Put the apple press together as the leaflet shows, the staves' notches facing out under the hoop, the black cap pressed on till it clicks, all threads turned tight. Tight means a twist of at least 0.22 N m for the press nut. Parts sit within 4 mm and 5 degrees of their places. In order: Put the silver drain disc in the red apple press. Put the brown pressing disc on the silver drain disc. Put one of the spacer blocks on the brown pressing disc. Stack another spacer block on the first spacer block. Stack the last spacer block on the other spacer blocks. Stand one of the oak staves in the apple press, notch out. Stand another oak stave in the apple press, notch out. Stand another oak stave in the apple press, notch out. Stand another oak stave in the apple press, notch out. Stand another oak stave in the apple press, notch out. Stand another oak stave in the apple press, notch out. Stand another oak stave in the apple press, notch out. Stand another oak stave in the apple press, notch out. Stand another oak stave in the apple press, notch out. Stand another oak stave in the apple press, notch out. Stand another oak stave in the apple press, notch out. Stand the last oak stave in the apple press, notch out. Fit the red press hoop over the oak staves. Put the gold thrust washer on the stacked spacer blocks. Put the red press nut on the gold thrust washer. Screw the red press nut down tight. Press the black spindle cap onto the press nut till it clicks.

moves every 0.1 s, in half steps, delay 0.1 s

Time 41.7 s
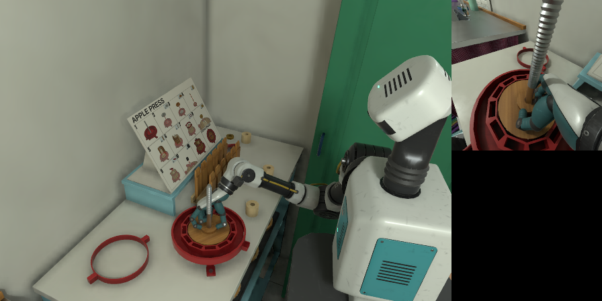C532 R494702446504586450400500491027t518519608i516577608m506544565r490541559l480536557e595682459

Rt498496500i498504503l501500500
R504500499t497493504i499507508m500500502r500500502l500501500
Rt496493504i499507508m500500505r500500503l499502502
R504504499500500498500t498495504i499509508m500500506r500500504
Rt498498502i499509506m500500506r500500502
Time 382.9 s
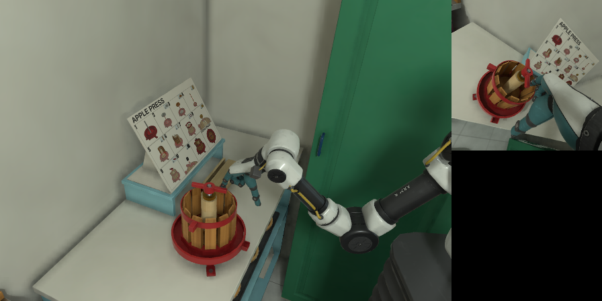C532 R515657436500600500418500557073t515488623i514606623m506543574r490540567l479539560e592663405

R444502444i501498501
R429502470
R424502495i502500500
R428504524
R442502548i501502499
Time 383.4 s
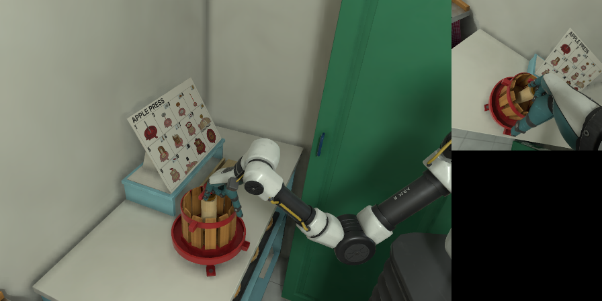C532 R499658430501600500418501557070t515488623i515601625m506543574r490540567l479539560e581656399

R464502566i501505498
R489502575i500507497
R520502573i500509497
R545500562i499509497
R565500541i499508497
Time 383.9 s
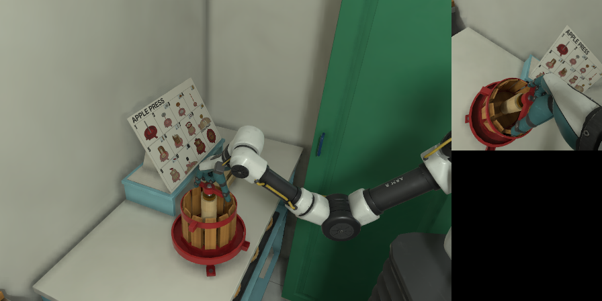C532 R497658447500600500418500557072t515488623i517606624m506543574r490540567l479539560e582654415

R576500519i498504498
R578502489i498501499
R573502463i498499500
R553504439i499499500
R529504426i500499500
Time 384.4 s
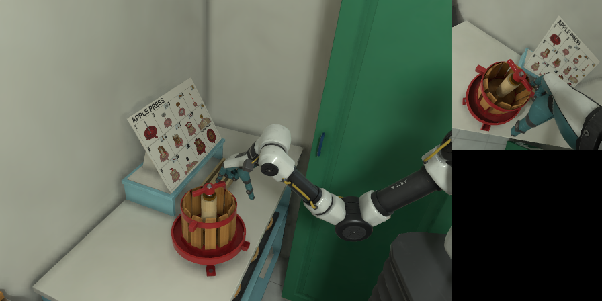C532 R515658445500600500418499557073t515488623i514607623m506543574r490540567l479539560e593662416

R499504420
R474502424i501501500
R449502439
R432502460
R425504489i501502499
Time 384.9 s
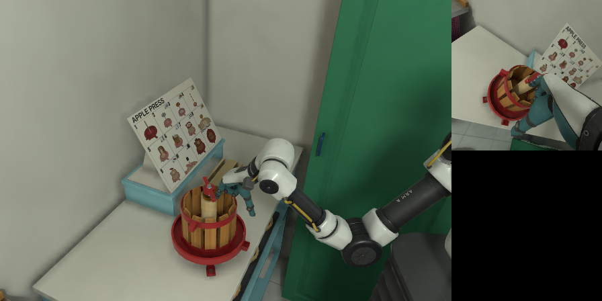C532 R508659429500600500418500557072t515488623i514606624m506543574r490540567l479539560e587660397

R426502516
R437502542i501502499
R455502560
R484502572i501507498
R510502575
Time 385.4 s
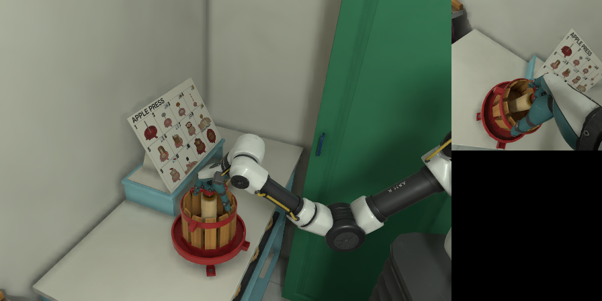C532 R494659439501600500418501557071t515488623i516603625m506543574r490540567l479539560e579653407

R538500565i500507497
R559500550i499505498
R575500525
R580502499i498503499
R573504470i498500500
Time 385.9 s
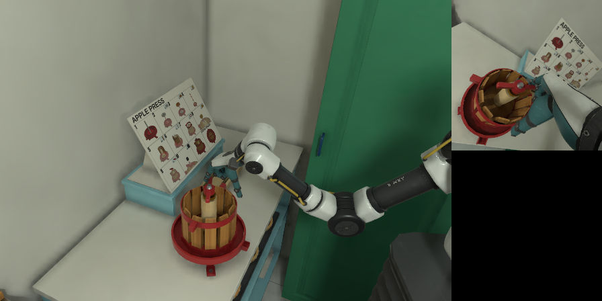C532 R507659450500600500418500557075t515488623i516611622m506543574r490540567l479539560e590659420

R560502447i498498501
R534502429i499496501
R512502421i500495502
R481504423i501496502
R456504432i501496502
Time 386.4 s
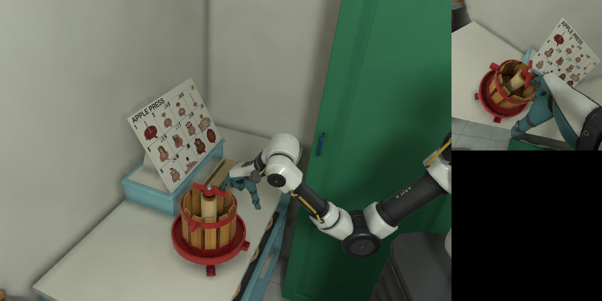C532 R515659434500600500418500557073t515488623i514608623m506543574r490540567l479539560e592663403

R436504455
R425502477i501498501
R425502510
R432502533i502501500
R452502558
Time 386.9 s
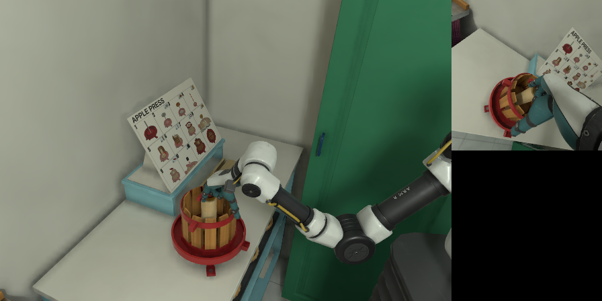C532 R498660431501600500418501557071t515488623i515603625m506543574r490540567l479539560e581656400

R474502570i501503499
R501502576
R529500571i499504499
R555500554
R571500534
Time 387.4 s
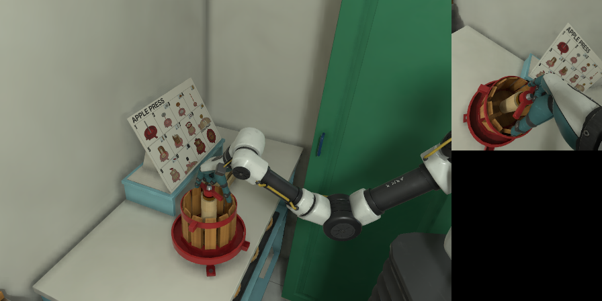C532 R499660448500600500418500557072t515488623i516606624m506543574r490540567l479539560e583655416

R578502505i498502499
R577502481
R565502452i499499500
R546502434i499498501
R516504422i500497501
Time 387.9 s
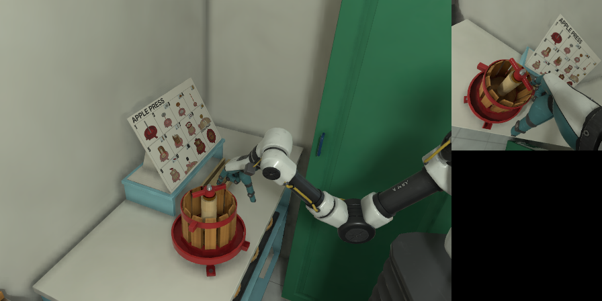C532 R515660443500600500418500557074t515488623i514609622m506543574r490540567l479539560e595663414

R489504420i500497501
R461502429i501496501
R441502446i501497501
R428504473i501497501
R425504497i502500500
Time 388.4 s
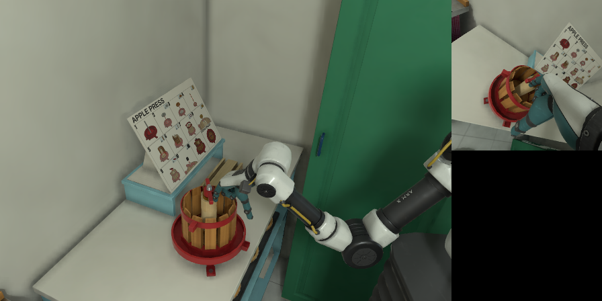C532 R506661428500600500418500557071t515488623i514603624m506543574r490540567l479539560e587660397

R435502522i501500500
R448500537i501500500
R466502538i501499500
R482502531i501498501
R495502517i500498501
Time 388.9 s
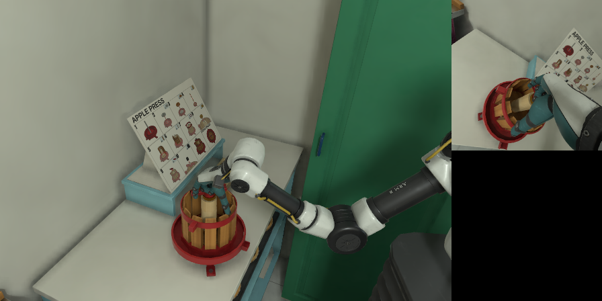C532 R494661436501600500418501557069t515488623i516600625m506543574r490540567l479539560e580654404

Ri499498501
Ri499497500
Ri499498500
Ri499502500
Ri500508499
Ri500508498
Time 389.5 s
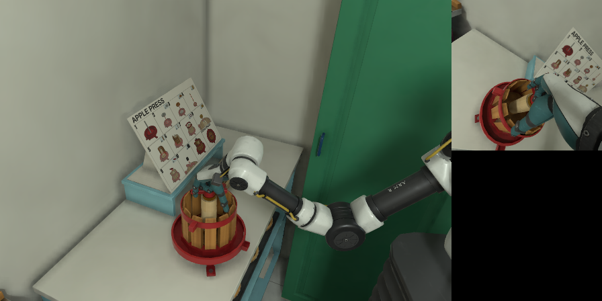C532 R494661437500600500418500557069t515488623i515600626m506543574r490540567l479539560e580654405

Ri500507497
Ri499506498
R502500500i499507497
R501500504
R502500509i499505498
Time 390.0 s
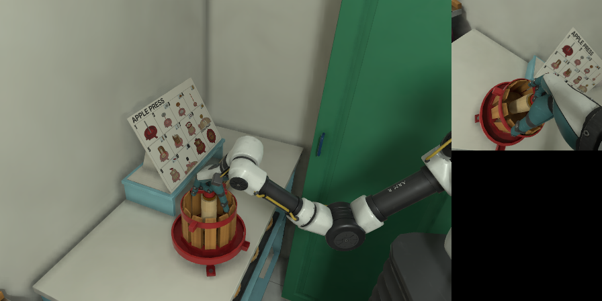C532 R494661437500600500418500557072t515488623i515605624m506543574r490540567l479539560e580654405

R502500511
R504500511i499505498
R504500509
R504500509
R504500509i499500500
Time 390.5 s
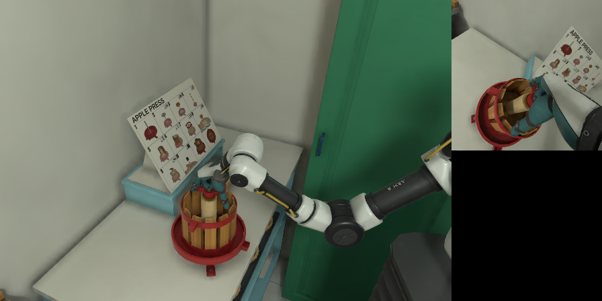C532 R494661440500600500418500557074t515487623i515609622m506543574r490540567l479539560e580654408

R504502509i500499500
R505502507
R505502507i500498501
R506500509
R506500509
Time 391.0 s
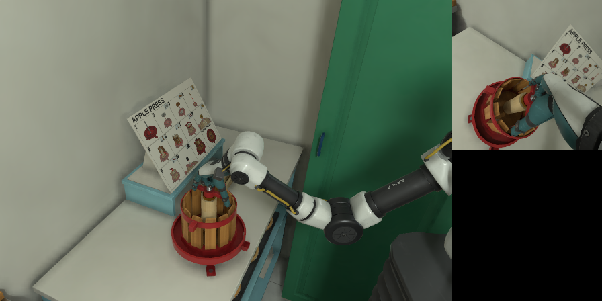C532 R495661443500600500418500557073t515488623i515608623m506543574r490540567l479539560e581654410

R506500509i500498501
R507502507i499498501
R507502507
R509502508
R509500508
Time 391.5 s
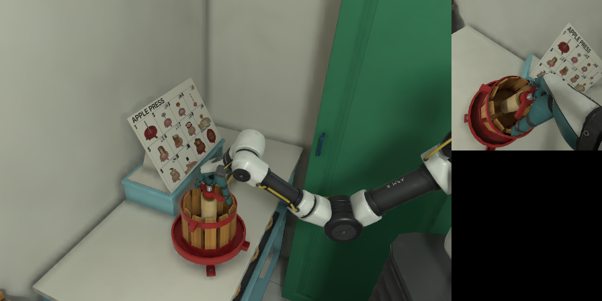C532 R496661445500600500418500557072t515488623i515604624m506543574r490540567l479539560e582655413

R509500506
R509500506
R509500506
R511500506i499502499
R511500506
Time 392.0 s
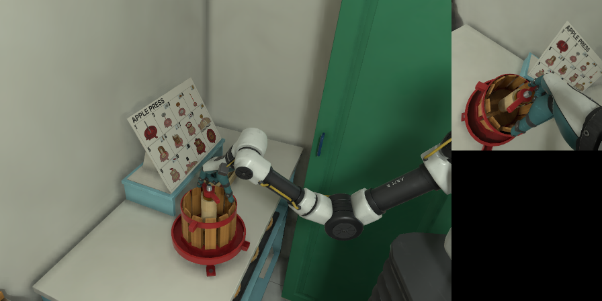C532 R498661447500600500418500557071t515488623i516604624m506543574r490540567l479539560e583655415

R511500506
R513500507i498502499
R513500505
R515500505i497502499
R515500505i496502499
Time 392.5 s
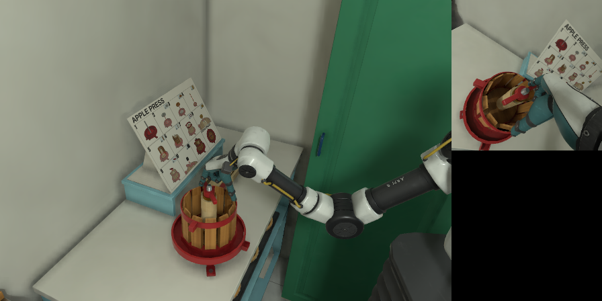C532 R500661448500600500417500556072t515488623i517606624m506543574r490540567l479539560e585656417

R515500505i495501499
R515500505i495499500
R517500505i494497500
R519500506i494495501
R519502506i493493502
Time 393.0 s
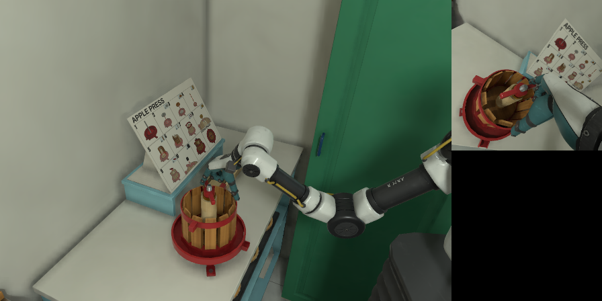C532 R502661449500600500417500556075t515488623i518611622m506543574r490540567l479539560e586657418

R502500498500500500500i493491502
Ri493489503
Ri493488503
Ri495490503
Ri495489503
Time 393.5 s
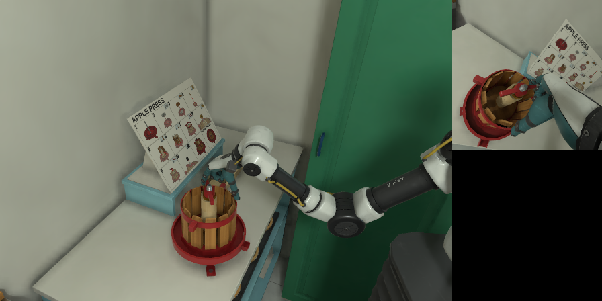C532 R501661449500600499416500554074t515488623i515609622m506543574r490540567l479539560e586657419

hold
R506500499t500505501i498492502
R500498498502506500500t500512502i500496502
R495490497502510500500t500512501i501497501
R493468495t500513500i500498501
R496446497t500510500
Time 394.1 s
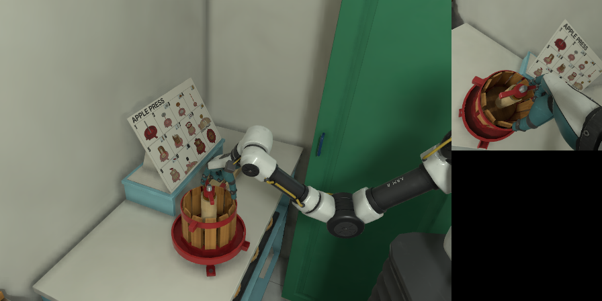C532 R500660449500600500418500557061t515499625i516607623m506543574r490540567l479539560e584655417

R506434511500504502500t500512500
R514432531498504502500t500515500
R525430558495506503500t500509499i500494502r500500499
R535424580493508507500t500507500i500497501
R543418594492512509500t500504500i500488501
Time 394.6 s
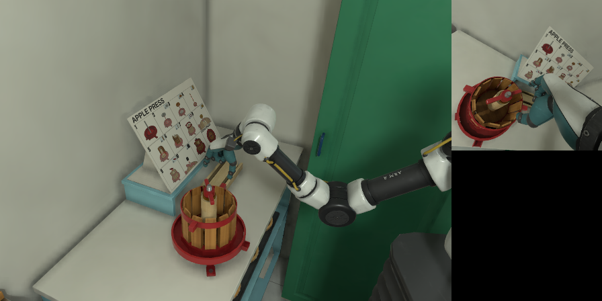C532 R503643457498600498420500560041t515517624i515603625m506543574r490540566l479539560e581648430

R546416597492512509500i500488500
R544416594492510509500i500489500
R544416594492510509500i500489500
R543418594493510507500i500487500
R543418594493510507500i500489500
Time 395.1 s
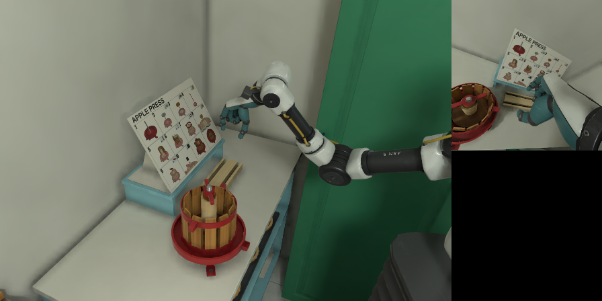C532 R513622481490599492426499568029t515520624i515586626m506543574r490540566l479539560e589632456

R542418596492510509500t500499500i500497500
R543418594492510509500t500510498i500493499m500500499r500500499l500500499
R544418596492512509500t499500500i500496500m500500501r501500500l500501500
R543418594492512509500t500504499i500493499m500500499
R543420594492510509500t500495501i500499500m500500501r500500501l500500501
